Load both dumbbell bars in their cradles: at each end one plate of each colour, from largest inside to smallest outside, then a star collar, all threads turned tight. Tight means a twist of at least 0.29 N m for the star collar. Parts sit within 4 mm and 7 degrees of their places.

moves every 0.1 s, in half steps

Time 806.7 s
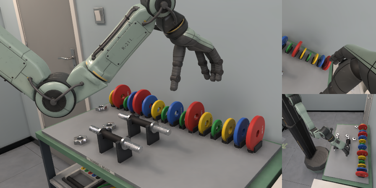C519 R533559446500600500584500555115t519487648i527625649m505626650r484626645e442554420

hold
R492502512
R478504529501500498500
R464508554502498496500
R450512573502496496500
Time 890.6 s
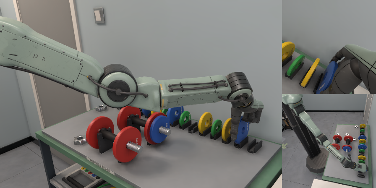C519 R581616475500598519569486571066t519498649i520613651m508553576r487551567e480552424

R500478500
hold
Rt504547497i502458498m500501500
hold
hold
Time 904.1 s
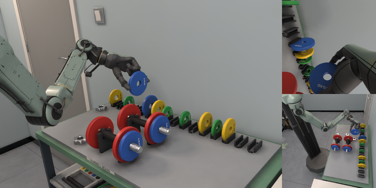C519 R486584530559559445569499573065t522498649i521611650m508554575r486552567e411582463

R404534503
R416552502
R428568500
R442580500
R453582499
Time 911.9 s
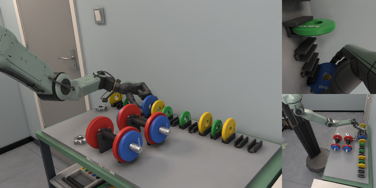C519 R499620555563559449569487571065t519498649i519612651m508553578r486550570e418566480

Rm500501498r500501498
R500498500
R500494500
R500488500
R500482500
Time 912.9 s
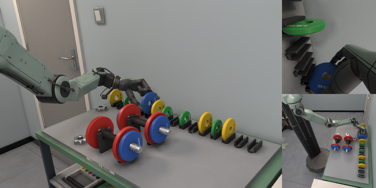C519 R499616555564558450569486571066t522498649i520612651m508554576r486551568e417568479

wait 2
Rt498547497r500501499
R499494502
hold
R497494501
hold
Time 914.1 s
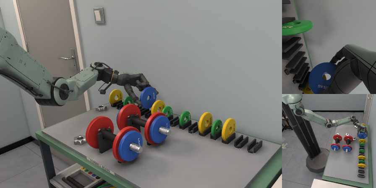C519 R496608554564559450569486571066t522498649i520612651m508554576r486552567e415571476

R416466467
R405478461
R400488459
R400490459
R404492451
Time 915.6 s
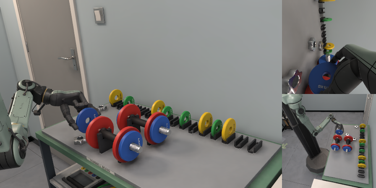C519 R435611504564559451568486572066t521498649i521612651m508554576r486552567e393597426

R509530473
R511518488
R504506496
hold
hold
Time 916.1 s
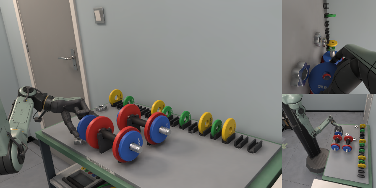C519 R437615500564558450569486571066t521498649i521612651m508554576r486552567e393598421

R506494496
R513494491
R517494484
R520496479
R528496471
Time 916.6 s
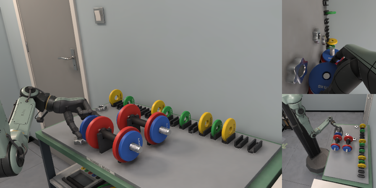C519 R440615498564559450569486571066t521498649i521612651m508554576r486552567e394598418

R533496465
R531496469
R523496476
R513496487
hold
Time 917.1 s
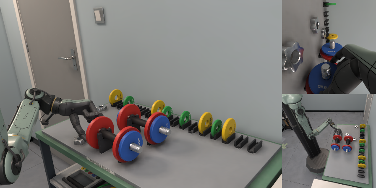C519 R448615490564559450569486571066t521498649i521612651m508554576r486552567e395599411

hold
hold
R501500498t498530501i501471500
Rt499509501i500491501
Rt500499500i500501500
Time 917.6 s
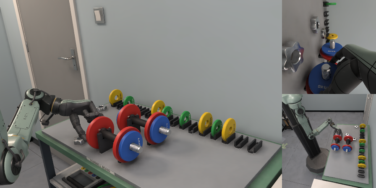C519 R448615490564558450569486571067t521497649i522612651m508554576r486552567e395599411

hold
Rt499500500i499501500
hold
Rt499498500i500502500
R501500498t498496500i499507499m500499504r500498504
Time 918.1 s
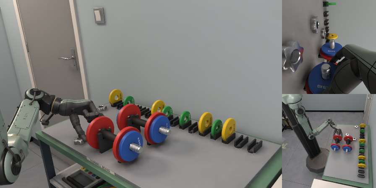C519 R448615490564558450569486571071t522494649i522615651m508554576r486552567e395599411

Rt498494499i498510498m500498508r500497507
Rt498493498i498510497m500498509r500497508
R496494503t498496498i499502499m500500507r500499507
R491480509t498497499m500501505r500500505
R487462522502498501500t500501500m500501504r500500504
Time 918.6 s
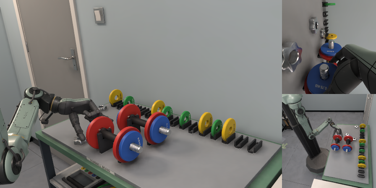C519 R447613491564558450569486571081t519487647i520621650m508552587r487548577e395599412

R483448538504498504500t500502501
R489452562509500513500
R502472586516500522500
R512488600520498526500
R515494604522496527500
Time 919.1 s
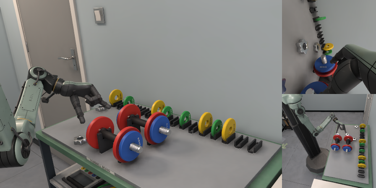C519 R446604510555572458570488570079t519488648i520620650m508553589r487548579e395596431

R513496603522496527500
R514496601522498527500
R513496603524498528500
R513498603524496528500
R514498601524496528500
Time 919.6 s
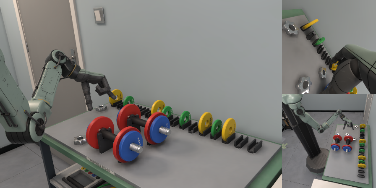C519 R448604540534591475571493570079t519489648i520620650m508553589r487548580e401589453

R514496601524496528500
R514498601524496528500
R516498602524498528500
R516500602524498528500
R513500603526498529500
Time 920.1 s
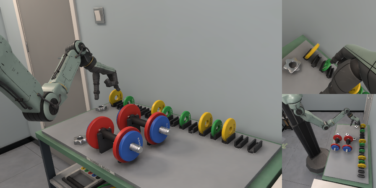C519 R451603569509599495571497571079t519489648i520620650m508553589r487548580e409578469

R515500599526498529500
R515500595525498526500
R512500582521498522500
R508502560514498516500
R503502533511500510500
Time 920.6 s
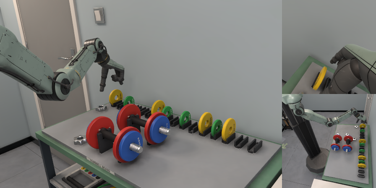C519 R453603593487598512569501572079t519489648i520620650m508553589r487548580e418565481

R501502512
hold
hold
hold
hold
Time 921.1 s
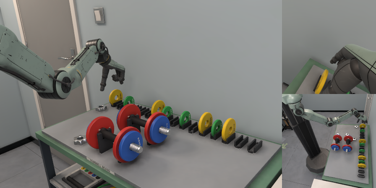C519 R453603595485598514570500572079t519489648i520620650m508553589r487548580e418565481

R500502500
R500502500
R500502500
hold
hold
hold
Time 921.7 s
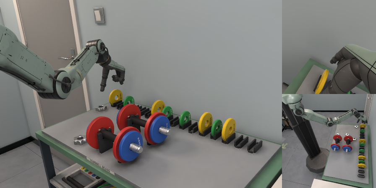C519 R453604595485598514570500572079t519489648i520620650m508553589r487548580e418565481

R506520505t500503501i499498500
R512542511t500505501
R511556510
R506560505t500502501i500505499
R504554502t500509502i500497501m500500499r500500499
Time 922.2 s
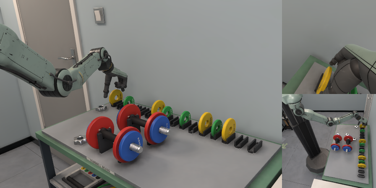C519 R455614597485598514570500572070t519493649i519613652m508553589r487548580e419564482

R500542500t500500499i500507498m500500501r500500501
R500524500t500501499i500502499
Rt500509501i500493501m500500499r500500499
Rt500508502i500494501m500500496r500500497
Rt500509502i500494501r500500496
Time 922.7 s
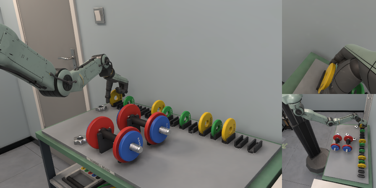C519 R456621598485598515570500572062t519500650i519609652m508553589r487548579e419563483

Rt500508501i500496500m500500496r500500496
Rt501510501i501495500m500500497
Rt501510501i501494501m500500497r500501498
Rt501511501i501492501r500501498
Rt501512501i500492500
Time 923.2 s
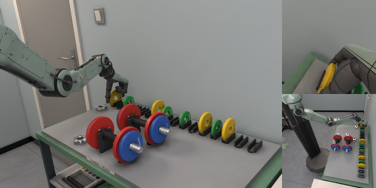C519 R456621597485598514570500572060t519501650i520607653m508553583r487549574e419564482

Rt501513501i500491500m500500499
Rt500515501i500490500
hold
Rt500518501i500488500m500500499r500501499
Rt500514502i500491501
Rt500504501i500497501r500499500
Rt500499500i500501500m500500501r500499501
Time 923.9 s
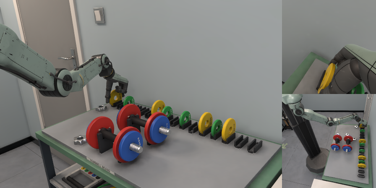C519 R456621597485598514570500572060t520501650i520607653m508553581r487549573e419563483

hold
Rt500498500i500501500
Ri500501500
Rt500498500
hold
hold
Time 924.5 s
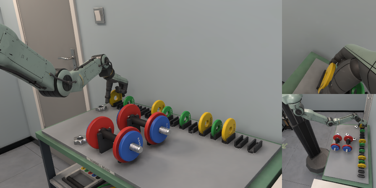C519 R456621597485598514570500572065t519497650i520610652m508553582r487549573e419564482

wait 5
R500498500
hold
hold
Ri500499500
hold
Rt500495498i499512497m500500507r500499507
Rt500496499
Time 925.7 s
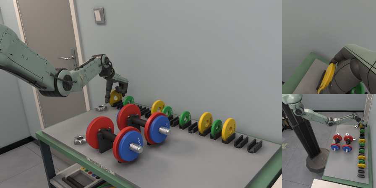C519 R456621597485598514570500572069t519495650i520614652m508552586r487548577e419564483

Rt500511502i500495501m500500504r500500503
Rt501531503i502470503m500500497r500501497
Rt500497499i500503499m500500501r500500501
Rt500494499i500509498r500500502
Rt500511501i500492501m500500501r500500499
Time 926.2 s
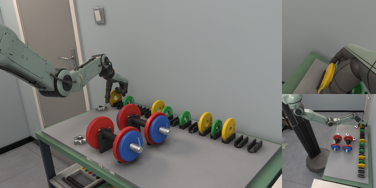C519 R456621597485598514570500572067t519497650i520615651m508553589r487548579e419564482

Rt501534500i502467501m500500496r500500496
Rt502541498i503460499
Rm500500496r500500497
Rt502536497i502466498m500500496r500500497
Rt502537497m500500496r500500497
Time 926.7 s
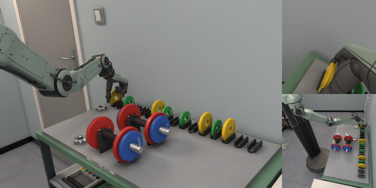C519 R456621597485598514570500572054t519505651i520605653m508553582r487549573e419564482

Rm500500496r500501497
Rm500500496r500501497
hold
Rm500501497r500501497
hold
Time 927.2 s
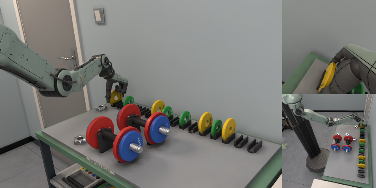C519 R456621597485598514570500572055t520505651i520605653m508553577r487550569e419564482

Rt501528499i502475499
Rt500509501i500491501m500499501r500500501
Rt500499500i500500501r500499502
Ri500500501
Ri500499500
Rt500500501i500499500
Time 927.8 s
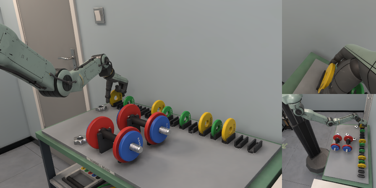C519 R456621597486598515570500572060t519500650i520607653m508553578r487549570e419564482

Rt500500501i500501500
R499502497
Ri500502500
Rt500503501i500501500
hold
Rt500503501
hold
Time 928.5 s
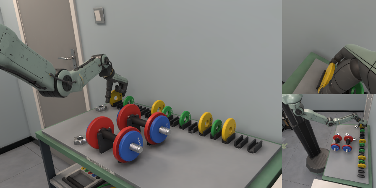C519 R456621597485598514570500572062t520500651i520610652m508553578r487549570e419564482

Rt500503501
hold
Rt500498500i500504499m500500512r500499509
Rt500515501i500487501m500500509r500499507
Rt501532501i502469501m500501503r500501502
Rt501537500i502464500m500500496r500500497
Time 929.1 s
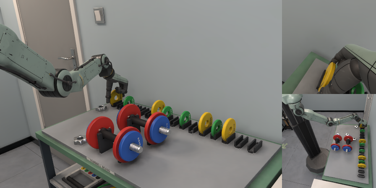C519 R456621597485598514570500572056t520505651i520607653m508553586r487549576e419564482

Rt501535499i502465499r500500497
Rt501535498i502465498m500500496r500500497
Rt502535498m500500496r500501497
Rr500501497
Rt502536498i503467498m500500497r500501497
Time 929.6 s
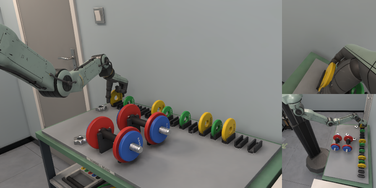C519 R456621597485598514570500572054t519505651i520605653m508552579r487550571e419564482

hold
Rm500501498r500501498
Rt501527500i501475500
Rt500509501i500491501m500500501r500500501
Rt500499500i499500500
Ri500499500
Rt500500501i500499500
